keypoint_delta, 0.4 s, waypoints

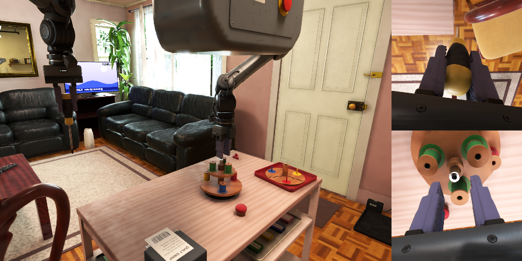R 116 354 931, -1 100 0, 73 0 69, 35. L -384 127 714, -1 100 0, -85 -1 -53, 27. Base. Camera 1330, 0 27 96, 100 -1 0

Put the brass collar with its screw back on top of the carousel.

R519500552494501493507501506 L500500500509500506493499496 B500500500
